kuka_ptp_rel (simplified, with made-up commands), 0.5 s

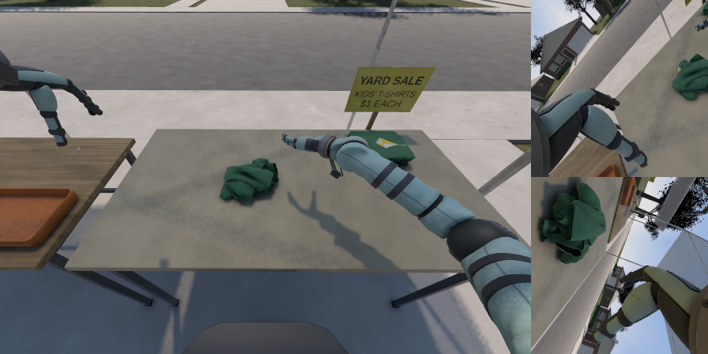R joints 52 43 -42 86 71 -23 -65, 665 -113 186, 90 8 -43, -1 99 17, 81, tips 13 -10 103, 18 89 104, 3 90 105. L joints 5 130 13 112 127 -60 51, 449 345 386, 0 0 -100, -100 0 0, 81, tips 13 10 103, 18 -89 104, 3 -90 105. Torso joints 261. Base. Head 0 41. Camera 132 1 587, 67 0 -74, 0 -100 0

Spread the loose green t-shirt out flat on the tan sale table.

R: PTP_REL {A1 -11.34, A2 -7.32, A3 13.44, A4 -0.37, A5 29.18, A6 -13.16, A7 16.01}
L: PTP_REL {A1 -0.16, A2 0.04, A3 0.05, A4 -0.04, A5 -0.02, A6 0.10, A7 -0.05}
